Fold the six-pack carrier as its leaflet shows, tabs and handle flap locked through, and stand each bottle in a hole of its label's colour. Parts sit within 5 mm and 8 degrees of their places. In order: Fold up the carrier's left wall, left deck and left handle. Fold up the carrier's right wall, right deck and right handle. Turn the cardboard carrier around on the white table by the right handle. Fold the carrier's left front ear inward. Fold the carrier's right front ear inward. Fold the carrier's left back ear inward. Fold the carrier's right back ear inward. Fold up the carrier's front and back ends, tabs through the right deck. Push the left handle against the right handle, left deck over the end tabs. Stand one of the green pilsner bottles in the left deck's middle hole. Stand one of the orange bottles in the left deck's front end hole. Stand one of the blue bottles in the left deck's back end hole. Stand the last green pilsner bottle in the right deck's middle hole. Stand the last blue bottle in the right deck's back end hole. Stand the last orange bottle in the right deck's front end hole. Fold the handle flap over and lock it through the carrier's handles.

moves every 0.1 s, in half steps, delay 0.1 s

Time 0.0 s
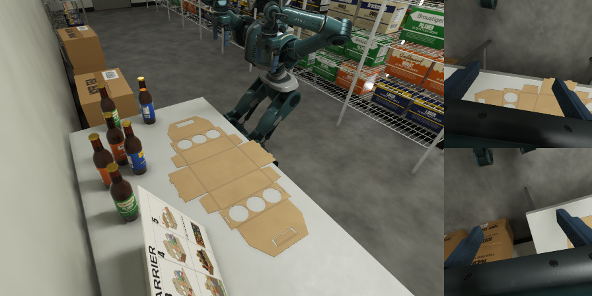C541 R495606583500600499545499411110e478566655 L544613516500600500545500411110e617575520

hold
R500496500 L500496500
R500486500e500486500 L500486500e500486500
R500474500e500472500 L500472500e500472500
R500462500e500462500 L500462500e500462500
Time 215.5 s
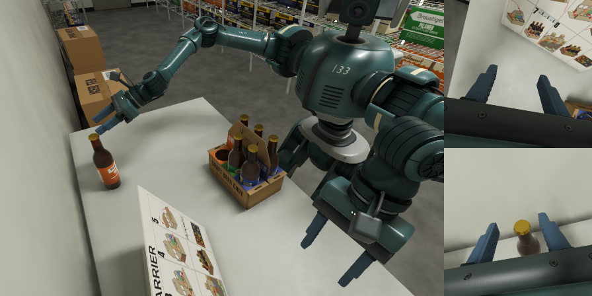C541 R399614404420543458453500588059e481568490 L536600296475595482441500581061e623564313

R470556485501500502495
R475544487e500532463
R480538489498500501470e502524469
R489524494e502516484
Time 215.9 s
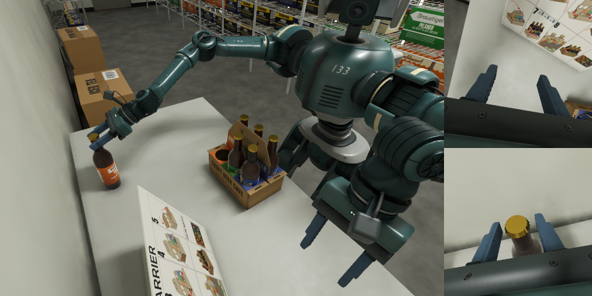C541 R392626401420542458454500589046e480577480 L536600295475595482441500581061e623563313

R497510499500500500500e500508496
hold
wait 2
R500494500
R502478499
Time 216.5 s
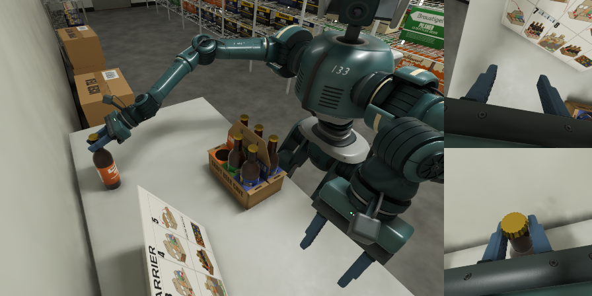C541 R391628400420542458454500589031e480580478 L536600295475595482441500581061e623564313

R509462501
R535462507500498500500
R566476511500496500500
R579486512498496501500e501480558
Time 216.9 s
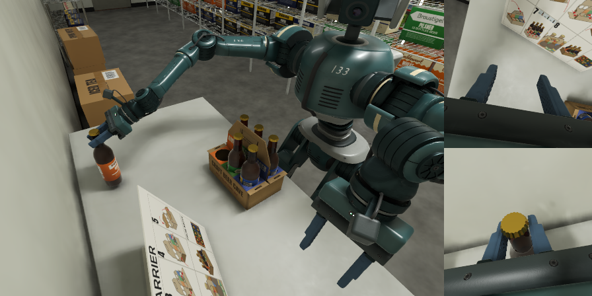C541 R395623401420543458453500588031e480576482 L536600295475595482441500581061e623564313

R581490511498496501500
R583496512498494501500
R581498511498494501500
R562512508e503504527
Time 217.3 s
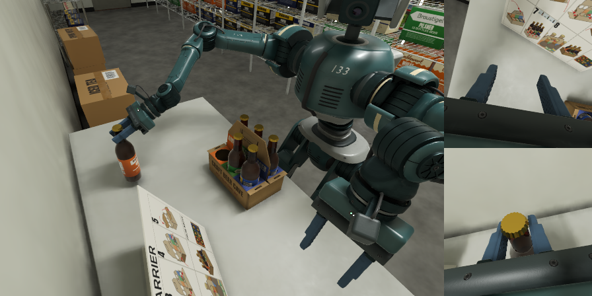C541 R412622404422543455450500587031e480573495 L536600295475595482441500581061e623564313

R541526504498498501500e500512511
R520528502
R505522502500500500510
R502508499500500500504
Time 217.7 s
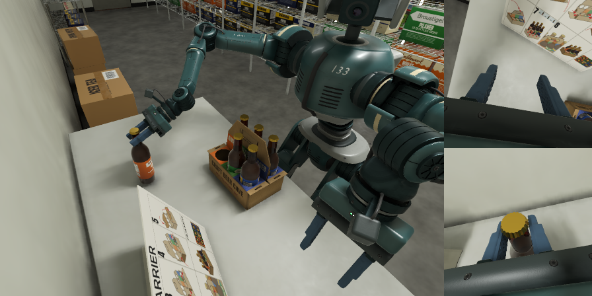C541 R422627405422542453449500586031e481575498 L536600295475595482441500581061e623564313

hold
R503504501
hold
hold
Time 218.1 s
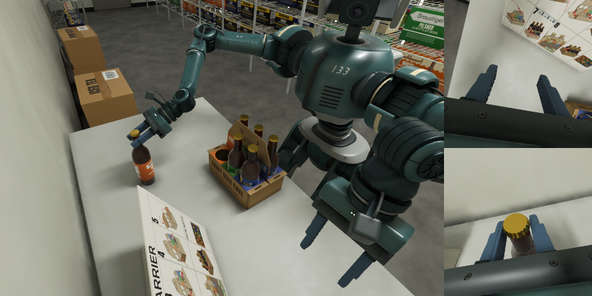C541 R422628405422542453449500586035e481576498 L536600295475595482441500581061e623564313

R500502500503500497504
R501508502514500481500
R503510503524500464506
R506510504527500456500e502464475
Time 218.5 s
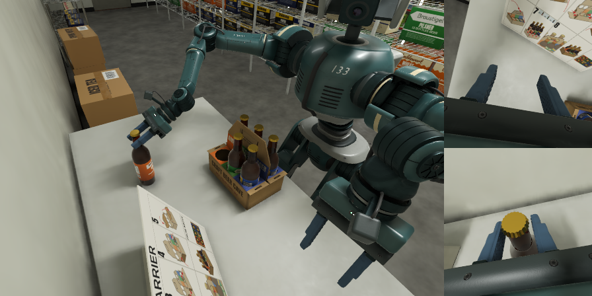C541 R422629405425549455449500586039e481574497 L536600295475595482441500581061e623564313

R509510505528500453504e501480471
R509512507528500453500
R512508503528500453504
R513506505528500453500
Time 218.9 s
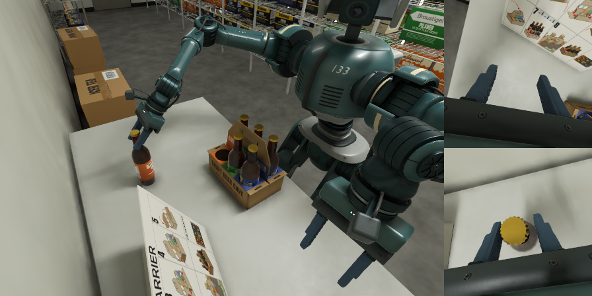C541 R423631406447579469449500586046e481567490 L536600295475595482441500581061e623563313

R513506505527498456500
R510504502516498471500
hold
hold
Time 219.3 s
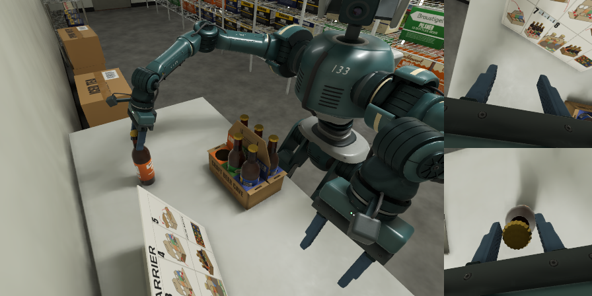C541 R426632407473595484448500586050e481569478 L536600295475595482441500581061e623564313

hold
R500500500
hold
R500500500500500500492
R497500497
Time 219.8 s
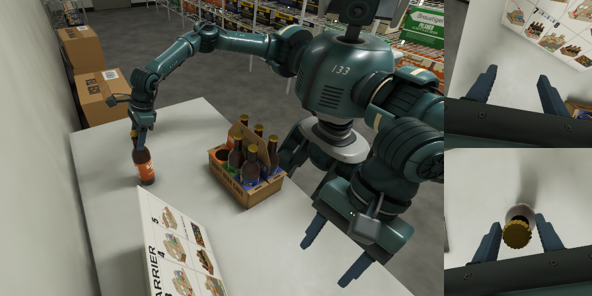C541 R426632407474595484448500586050e481569478 L536600295475595482441500581061e623564313

R497502497500500500475
hold
hold
hold
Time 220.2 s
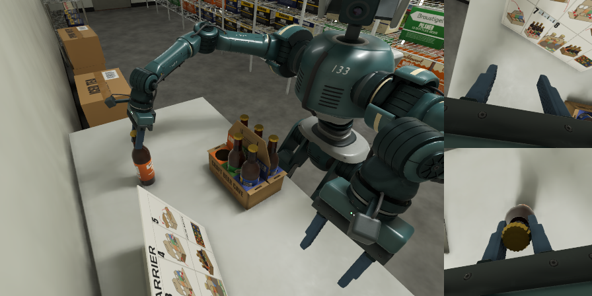C541 R426632407474595484448500586031e481569478 L536600295475595482441500581061e623564313

hold
hold
R500484500
R500456500
R497424499
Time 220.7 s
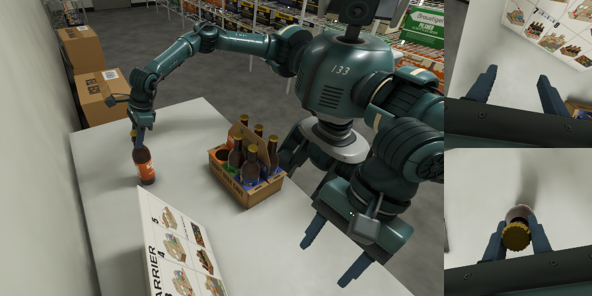C541 R426630407474595485448500586031e481569478 L536600295475595482441500581061e623564313

R499402498
R500396500
R500398500
R500422500
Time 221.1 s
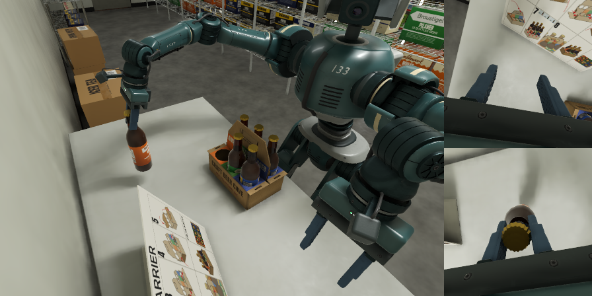C541 R425610407474595484448500586031e483562477 L536600295475595482441500581061e623564313

R501462497
hold
hold
hold
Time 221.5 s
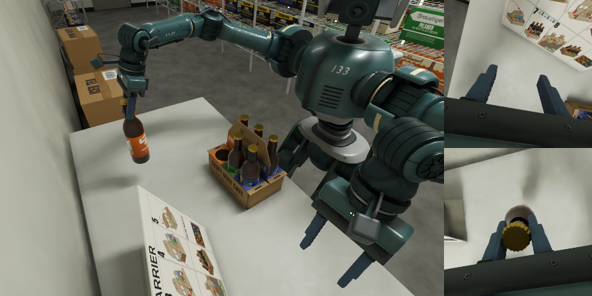C541 R425603407474595484448500586031e484558476 L536600295475595482441500581061e623564313

hold
hold
R502496504
hold
hold
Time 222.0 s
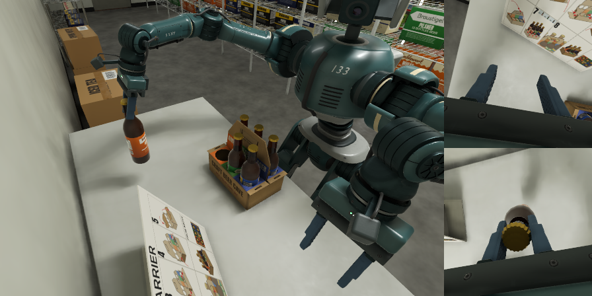C541 R425603407474595484448500586031e484558476 L536600295475595482441500581061e623564313

hold
R544494505497496499500
R586494513497490499500e505472572
R604492519497488497500
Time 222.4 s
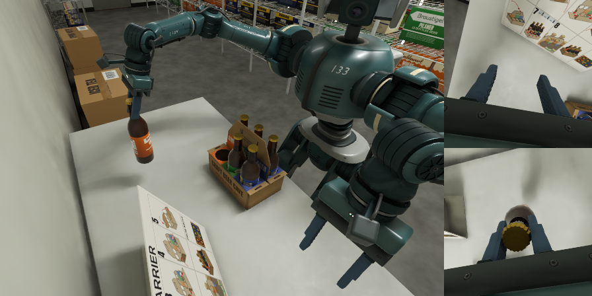C541 R431603408474595482446501584031e484557480 L536601295475595482441500581061e623564313

R604494519496488495500
R600496516497488497500
R603496517497488497500
R603494517497488497500
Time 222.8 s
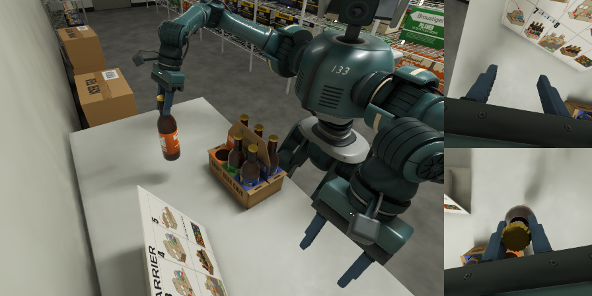C541 R454603412477595478439504579031e486553495 L536600295475595482441500581061e623564313

R602494515497488497500
R602496515497488497500e512488534
R598496517497490497500e513488531
R592500522496492495500e511496532
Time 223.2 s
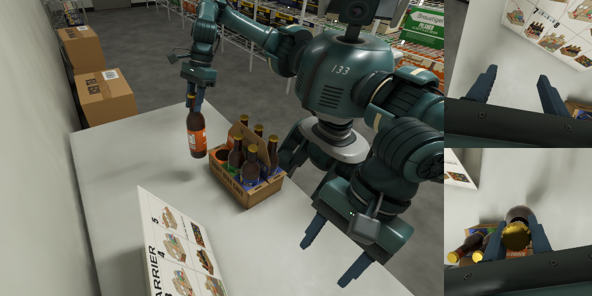C541 R476602415481594473432507573031e488551504 L536600295475595482441500581061e623563313

R585504527493492494500e509506537
R567510530491494495500e509512542
R548514532491496495500e511514541
R526510521496498495500
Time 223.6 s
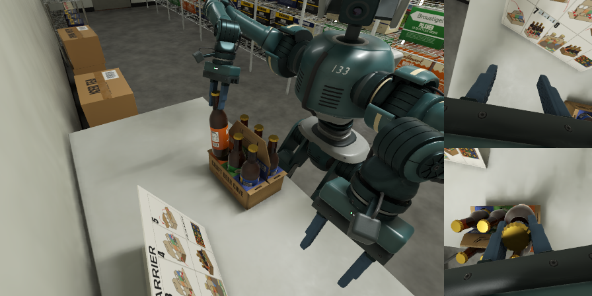C541 R492605421486593467429514569031e490552512 L536600295475595482441500581061e623564313

hold
hold
hold
R499504498
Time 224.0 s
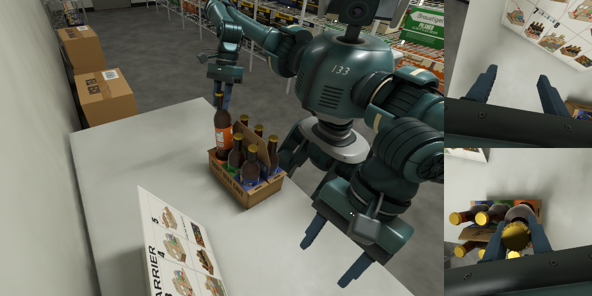C541 R494606422487593466429515569031e491553515 L536600295475595482441500581061e623564313

R498512496
R497516499497500499500
R499514503
R497510508
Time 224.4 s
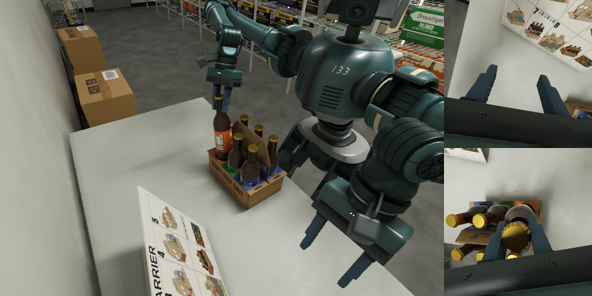C541 R494609422488593465429516569031e491554515 L536600295475595482441500581061e623564313

R496508510
R496510506
R499510503
R501506502
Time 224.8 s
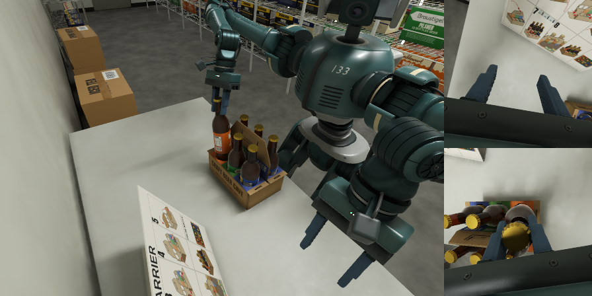C541 R493612423488593465429516568031e490557517 L536600295475595482441500581061e623564313

hold
hold
R500496500
R502498499503500501500
R509512490509500505500
